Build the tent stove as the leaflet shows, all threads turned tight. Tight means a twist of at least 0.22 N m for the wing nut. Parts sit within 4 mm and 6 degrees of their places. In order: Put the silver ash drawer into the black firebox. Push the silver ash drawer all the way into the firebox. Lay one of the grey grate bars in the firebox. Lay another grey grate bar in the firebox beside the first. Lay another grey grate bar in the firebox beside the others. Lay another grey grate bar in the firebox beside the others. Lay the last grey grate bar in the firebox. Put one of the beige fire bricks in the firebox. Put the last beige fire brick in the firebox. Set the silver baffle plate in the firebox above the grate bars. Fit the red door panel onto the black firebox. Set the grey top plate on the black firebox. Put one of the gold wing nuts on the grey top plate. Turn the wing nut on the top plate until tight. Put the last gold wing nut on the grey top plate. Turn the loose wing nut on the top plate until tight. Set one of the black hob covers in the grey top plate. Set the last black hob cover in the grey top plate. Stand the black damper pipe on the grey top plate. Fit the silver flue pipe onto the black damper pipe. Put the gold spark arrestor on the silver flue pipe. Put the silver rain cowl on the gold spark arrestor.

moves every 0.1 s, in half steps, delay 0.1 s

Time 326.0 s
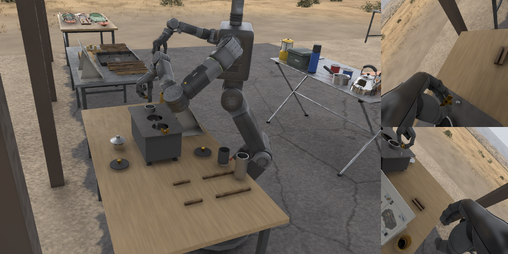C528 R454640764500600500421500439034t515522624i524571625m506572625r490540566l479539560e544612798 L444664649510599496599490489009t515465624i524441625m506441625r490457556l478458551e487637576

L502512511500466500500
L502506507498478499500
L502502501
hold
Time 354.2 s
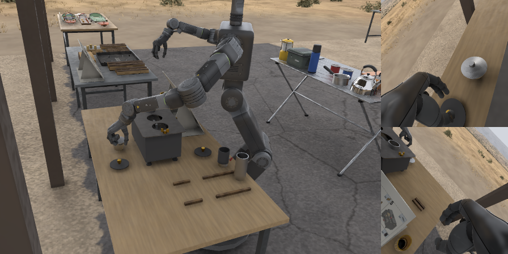C528 R454640764500600500421500439034t515522624i524571625m506572625r490540566l479539560e544612798 L421700582513599501597488480034t515478625i524429625m506429625r490460566l479461559e504618545

L501518477498458499500
L498516478498458499500
L501518477498458499500
L500516478496458499500
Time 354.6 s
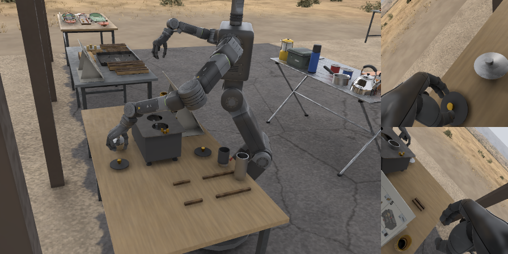C528 R454640764500600500421500439034t515522624i524571625m506572625r490540566l479539560e544612798 L421704577513599503599487507034t515478625i524429625m506429625r490460566l479461559e504621546

L500514478496460499500
L500512483496464499500
L500508489498478499500
hold
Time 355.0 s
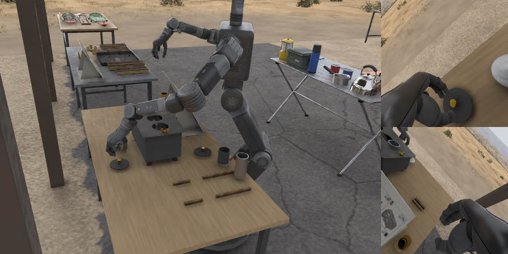C528 R454640764500600500421500439034t515522624i524571625m506572625r490540566l479539560e544612798 L421707573513599505593486534034t515478625i524429625m506429625r490460566l479461559e503624548

hold
hold
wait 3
L499496502
hold
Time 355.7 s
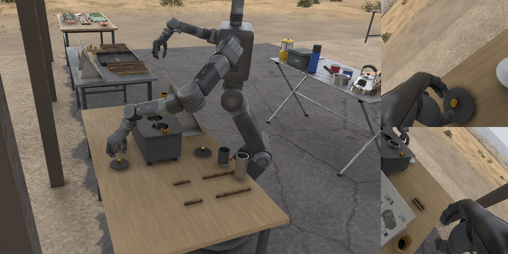C528 R454640764500600500421500439034t515522624i524571625m506572625r490540566l479539560e544612798 L421708573513599505592486537034t515478625i524429625m506429625r490460566l479461559e503624548

hold
hold
L502514501
L502528501
L502540501
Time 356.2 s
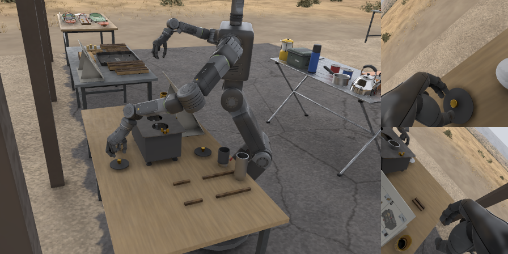C528 R454640764500600500421500439034t515522624i524571625m506572625r490540566l479539560e544612798 L420708573513599505592486537034t515478625i524429625m506429625r490460566l479461559e503625549

L500540500
L502536501
L503528499
L503516499
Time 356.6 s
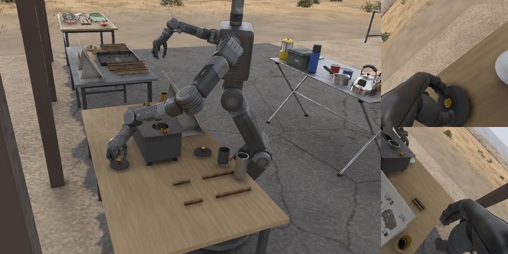C528 R454640764500600500421500439034t515522624i524571625m506572625r490540566l479539560e544612798 L420716573513599505592486537034t515478625i524429625m506429625r490460566l479461559e502629552

hold
hold
hold
Lt500495500i500504500m500505500
hold
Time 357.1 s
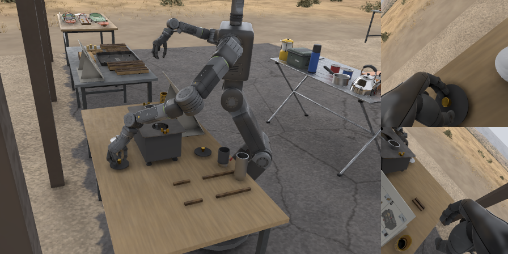C528 R454640764500600500421500439034t515522624i524571625m506572625r490540566l479539560e544612798 L420718573513599505592486537034t515478625i524429625m506429625r490460566l479461559e502630553

Lt500495500i500505500m500505500
Lt500495500i500505500m500505500
Lt499495500i500505500m500505500
Lt499496500i500505500m500505500
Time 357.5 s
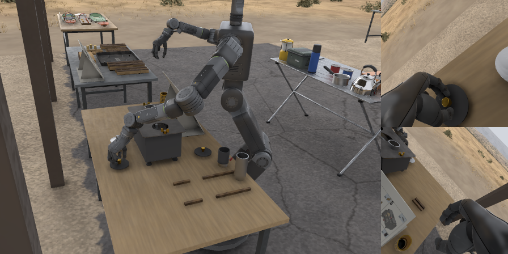C528 R454640764500600500421500439034t515522624i524571625m506572625r490540566l479539560e544612798 L420718573513599505592486537020t515471625i524435625m506436625r490460566l479461559e502630553

Lt500495500i500505500m500505500
Lt500497500i500505500m500499500
Lt500496499i500502500m500502499
Lt501487496i499504498m499506497r500500498l500500498
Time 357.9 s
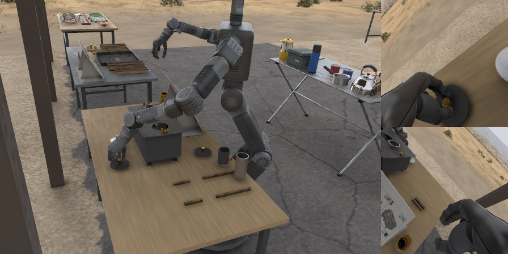C528 R454640764500600500421500439034t515522624i524571625m506572625r490540566l479539560e544612798 L420718573513599505592486537015t515469625i524439626m507438626r490460566l479461559e502630553

Lt502484494i498506497m499509496r500500497
Ll501500497
L500494500t501485495i499508497m500508497r500500497
L500488500i499508498r500500497l501500498
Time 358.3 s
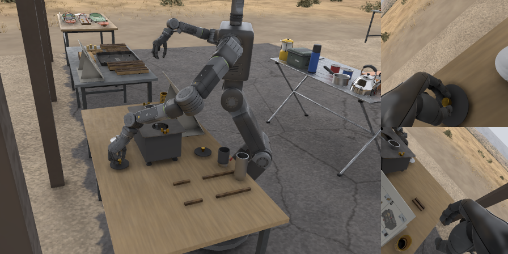C528 R454640764500600500421500439034t515522624i524571625m506572625r490540566l479539560e544612798 L421718573513599505592486537013t515467624i523439625m506440625r490460563l479461557e502630553

L500478500r500500497l500500498e497484490
L500464500t502483495i498509498m500509497r500500497l500500498
L500444500t502481494i498510497m500510496l500500498
L502422501t502479492i498512495m500511495r500499498l500499498
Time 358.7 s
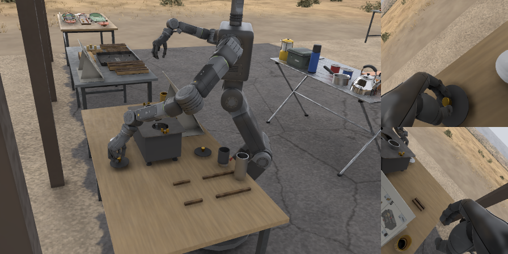C528 R454640764500600500421500439034t515522624i524571625m506572625r490540566l479539560e544612798 L420714573513599505592486537012t515466624i524439626m506440626r491460559l479461554e502628551

L502404501l500499498
L502388501m499511495r499499498
L500380500i497511496l500499499
L500376500
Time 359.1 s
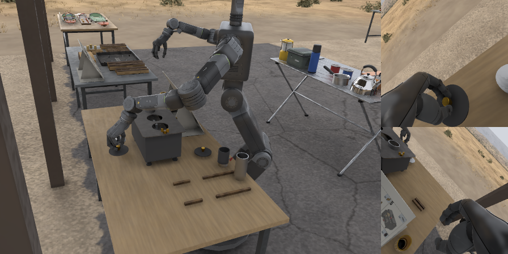C528 R454640764500600500421500439034t515522624i524571625m506572625r490540566l479539560e544612798 L420696573513599505592486537011t515466624i525440625m506440626r490459557l479460552e504620546

L502376501t502480493r500498499l500499499
L502374501e505450481
L502374501
L502376501
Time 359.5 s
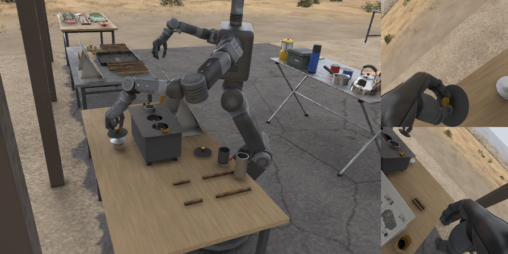C528 R454640764500600500421500439034t515522624i524571625m506572625r490540566l479539560e544612798 L420673573513599505592486537012t515466624i524439625m506440626r490457556l478458551e506611541

L502384501
L502396501
L502426501
L502460501
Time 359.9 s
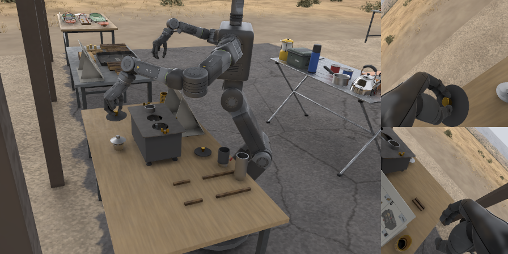C528 R454640764500600500421500439034t515522624i524571625m506572625r490540566l479539560e544612798 L420652573513599505592486537012t515466624i524439625m506440626r490457556l478458551e506605539

hold
L500496500
hold
B500500501
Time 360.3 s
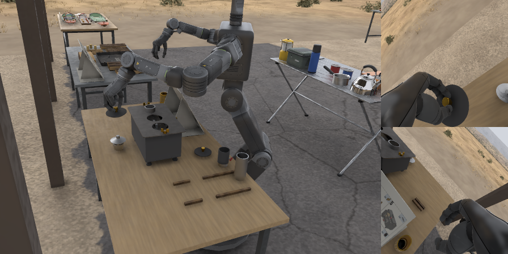C528 R454640764500600500421500439034t515522624i524571625m506572625r490540566l479539560e544612798 L420649573513599505592486537012t515466624i524439625m506440626r490457556l478458551e505604539

B497498508
B492494520
Lt501480493i498512496 B486490536
B482486549
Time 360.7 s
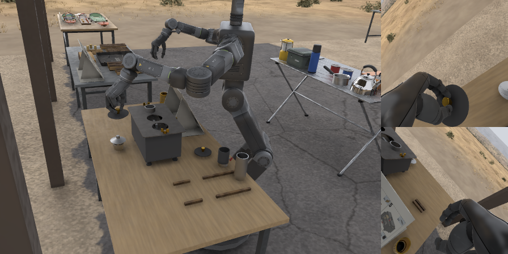C528 R452640761500600500423500436034t515522624i524571625m506572625r490540566l479539560e542612799 L425650569513599506590486540012t515466624i524439625m506440626r490457556l478458551e510604539

B478483560
B474480569
B472479574
B472477578
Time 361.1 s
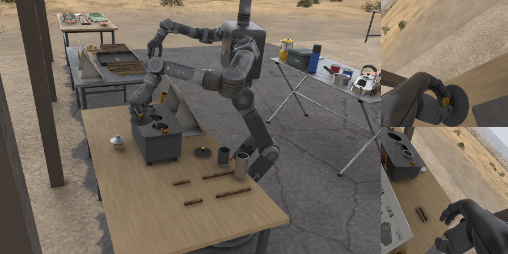C528 R448640748500600500436500424034t515522624i524571625m506572625r490540566l479539560e531612801 L455649554512599508582486556011t515466624i524439625m506440626r490457556l478458551e540604539

B472477577
B474479571
B476482564
B481485553
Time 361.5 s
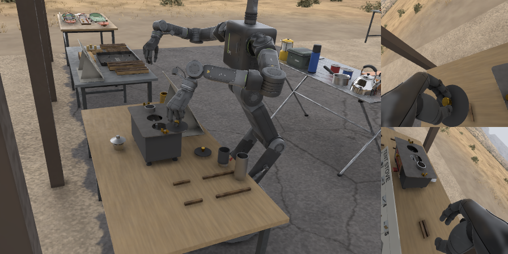C528 R445640732500600500453500412034t515522624i524571625m506572625r490540566l479539560e514612800 L493649544510599510568486572011t515466624i524440625m506440626r490457556l478458551e580604547

B485489541
B490493526
B496497511
hold
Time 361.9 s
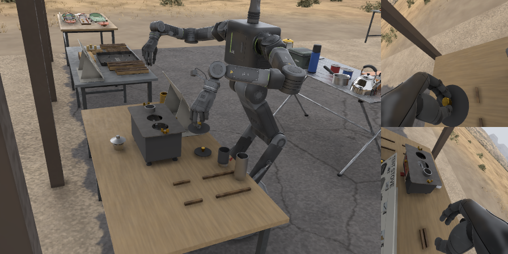C528 R444640723500600500463500407034t515522624i524571625m506572625r490540566l479539560e504612798 L512649542508599511560486579011t515466624i524440625m506440626r490457556l478458551e602604555

L499498497
hold
hold
hold
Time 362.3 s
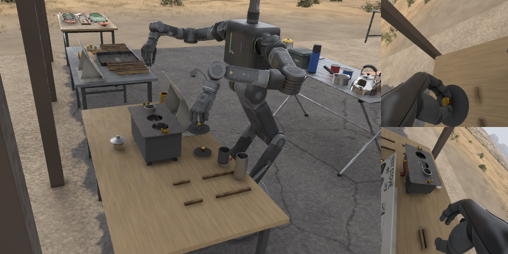C528 R444640723500600500463500407034t515522624i524571625m506572625r490540566l479539560e504612798 L512650541509599511560486579011t515466624i524440625m506440626r490457556l478458551e602604556

L481496531499510502500
L458500559499520502500
L440504582497528501500
L437506585497526501500
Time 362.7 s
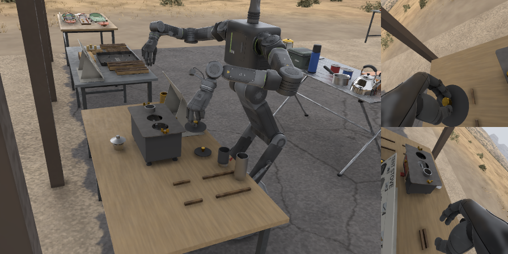C528 R444640723500600500463500407034t515522624i524571625m506572625r490540566l479539560e504612798 L507650548509599510567487573011t515466624i524440625m506440626r490457556l478458551e599605556

L436508587499524502500
L437508585499522502500
L437510585499522504500
L437514585499522504500e432518521
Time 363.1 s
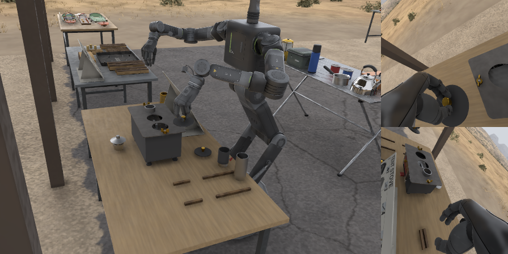C528 R444640723500600500463500407034t515522624i524571625m506572625r490540566l479539560e504612798 L494652564509599507578488562011t515466624i524440625m506440626r490457556l478458551e588610558

L436518582499520504500e430516524
L434520582497520501500
L435526580499520502500
L437532574499522502500
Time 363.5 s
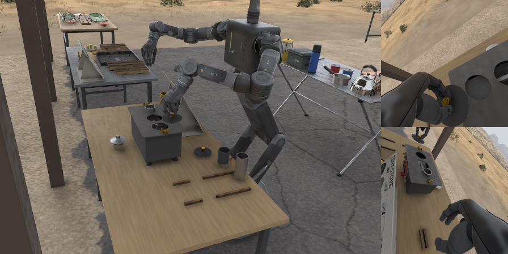C528 R444640723500600500463500407034t515522624i524571625m506572625r490540566l479539560e504612798 L481657580509599505586490551011t515466624i524440625m506440626r490457556l478458551e574614562

L441538563499522504500
L448538551499520504500
L470524527499512502500
L489508511
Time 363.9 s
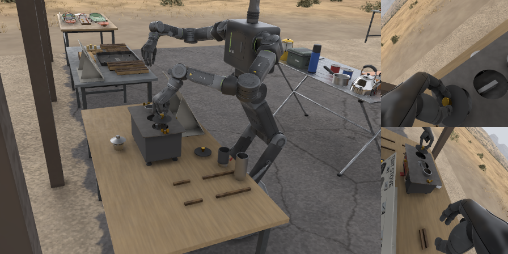C528 R444640723500600500463500407034t515522624i524571625m506572625r490540566l479539560e504612798 L469665591508600503592491538011t515466624i524440625m506440626r490457556l478458551e563619569

hold
hold
hold
hold
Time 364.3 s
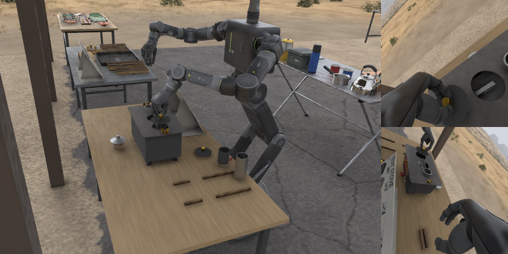C528 R444640723500600500463500407034t515522624i524571625m506572625r490540566l479539560e504612799 L469665592508600503592491537011t515466624i524440625m506440626r490457556l478458551e561620571

L503494497
hold
L503494497
hold
hold
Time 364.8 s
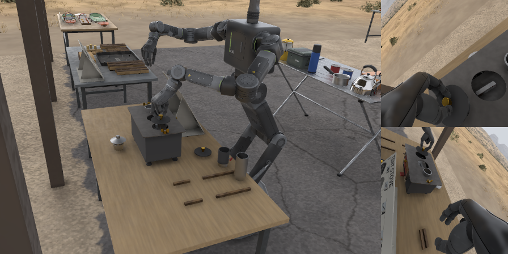C528 R444640723500600500463500407034t515522624i524571625m506572625r490540566l479539560e504612799 L469665591508600503592491537011t515466624i524440625m506440626r490457556l478458551e562619570

L501510498499500502500
L501522498499500504500
L503532499
L503528499
L503524499499500502500
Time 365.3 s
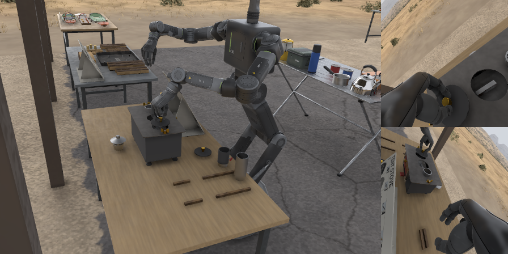C528 R444640723500600500463500407034t515522624i524571625m506572625r490540566l479539560e504612799 L468669591507600502592493537011t515466624i524440625m506440626r490457556l478458551e562621571

L502516501
L502508501
hold
Lt501481493i497513495
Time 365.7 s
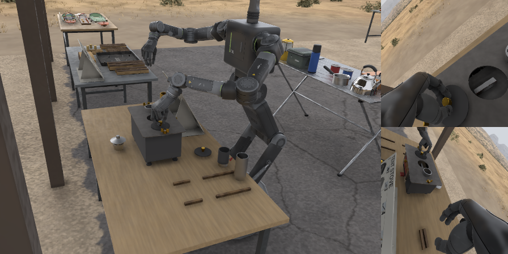C528 R444640723500600500463500407034t515522624i524571625m506572625r490540566l479539560e504612799 L469674591506600502592493537011t515466624i524440625m506440626r490457556l478458551e563623571

hold
hold
hold
L503498499t501490497i499506498m500506498
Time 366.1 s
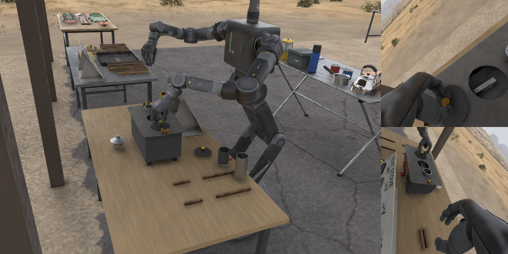C528 R444640723500600500463500407034t515522624i524571625m506572625r490540566l479539560e504612799 L468674591506600502592493538012t514466624i523440625m506440626r490457556l478458551e563623572

Lt501500500i501500500m500501500
Lt500501500i500499500m500499500
Lt500501500i500498500m500498500
Lt500501500i499498500m500498500
Lt500502500i500497500m500497500
Lt500508500i500493500m500493500r500501504l500501503
Lt500507500i500495500
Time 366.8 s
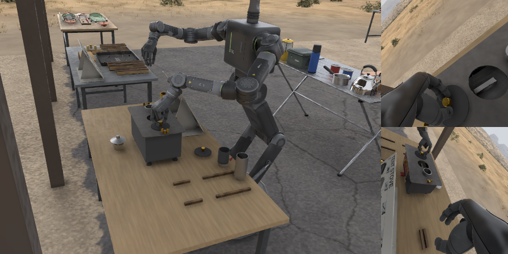C528 R444640723500600500463500407034t515522624i524571625m506572625r490540566l479539560e504612798 L468674591506600502592494538020t514470625i524435626m506436626r490457556l478458551e563623572

Li500497500r500503504l501502506
Lr500501505
Lt501500500m500500499r500501505l500500503
Lr500499503l500500502
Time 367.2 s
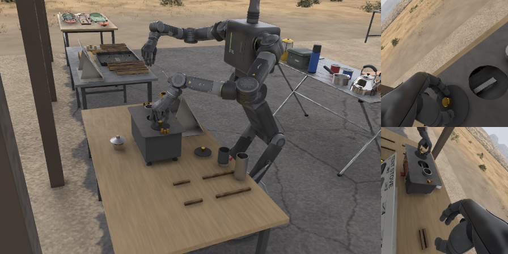C528 R444640723500600500463500407034t515522624i524571625m506572625r490540566l479539560e504612798 L468674591506600502592494538030t514476625i524431626m506431626r490460563l479461557e563623572

L503490499r500500502l500500502e498490495
L503478499
L503464499r500500501
L502456501
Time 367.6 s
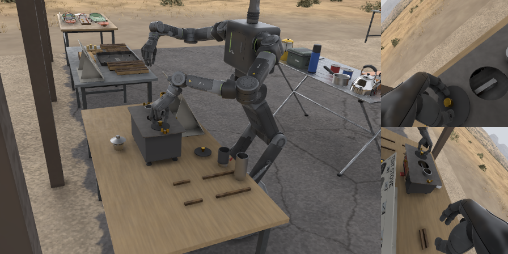C528 R444641723500600500463500407034t515522624i524571625m506572625r490540566l479539560e504612798 L468671591506600502592494538030t515476625i524431626m506431625r490460565l478461559e563622571

L502454501
L503458499
L503470499
L503484499
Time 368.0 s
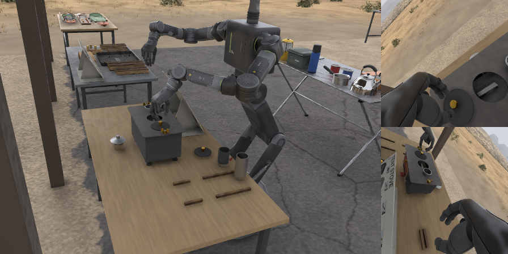C528 R444640723500600500463500407034t515522624i524571625m506572625r490540566l479539560e504612798 L468663591506600502592494538030t515476625i524431626m506431625r490459566l478461559e562619570

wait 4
L502498501
hold
hold
hold
L532502506500514500500t500502500i500498500m500498500
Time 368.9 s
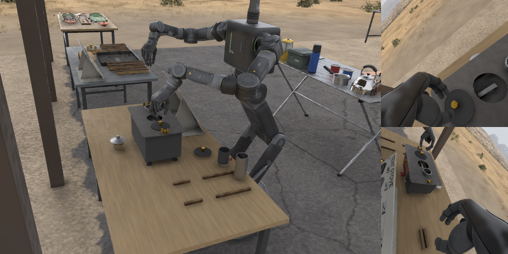C528 R444640723500600500463500407034t515522624i524571625m506572625r490540566l479539560e504612798 L468662591506600502592493538030t515476625i524431626m506431625r490459566l478461559e562618570

L564504512501528503500
L594504517501536503500i500498500
L605500523501538503500e593488459
L608506531501540503500e593486465
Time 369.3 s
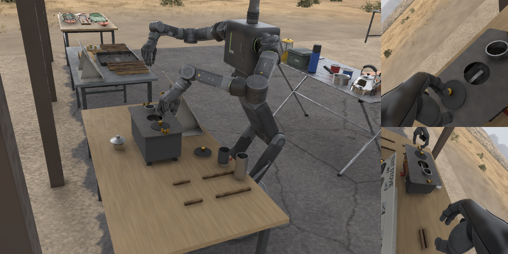C528 R444640723500600500463500407034t515522624i524571625m506572625r490540566l479539560e504612798 L480663594505600501598495521034t515478625i524429626m506429625r490459566l478461559e571619565

L608518536501542503500e591484471
L600536537502542501500
L589550535502540501500
L576568530502540501500
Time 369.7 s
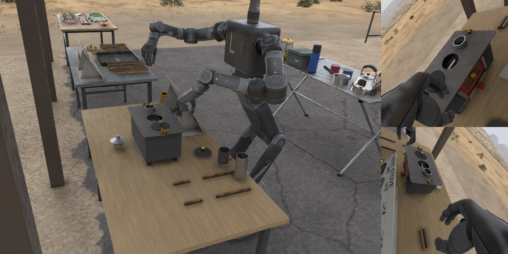C528 R444640723500600500463500407034t515522624i524571625m506572625r490540566l479539560e504612798 L500668601504600500600496493034t515478625i524429626m506429625r490459566l478461559e589616559

L570580525501540503500
L561590519501540503500
L556594515501540503500
L553600512501540503500
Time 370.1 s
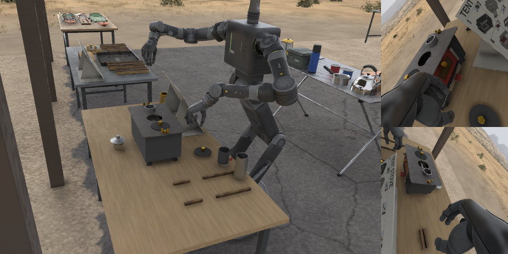C528 R444640723500600500463500407034t515522624i524571625m506572625r490540566l479539560e504612798 L513684606502600499594498467034t515478625i524429626m506429625r490459566l478461559e600617559

L548600510501540503500
L542596508501538503500
L534582507501532503500
L521552502499520502500
